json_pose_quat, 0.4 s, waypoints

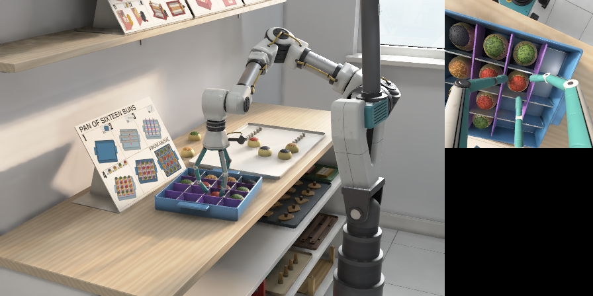R 418 207 53, 0 0 -100, 2 100 0, 52, tips 0 -33 199, 28 16 199, -28 16 199. Base. Camera -609 1709 821, 53 -79 -33, -83 -55 0
{"arm": {"position": [0.418, 0.207, 0.053], "rotation": [0.001, -0.008, -1.000, 0.001], "gripper": 0.052, "thumb": [0.000, -0.033, 0.199], "index": [0.028, 0.016, 0.199], "middle": [-0.028, 0.016, 0.199]}, "base": [0.000, 0.000, 0.000]}

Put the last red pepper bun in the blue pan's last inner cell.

{"arm": {"position": [0.432, 0.168, 0.073], "rotation": [0.001, -0.002, -1.000, -0.002], "gripper": 0.055, "thumb": [0.000, -0.035, 0.199], "index": [0.029, 0.017, 0.199], "middle": [-0.029, 0.017, 0.199]}}
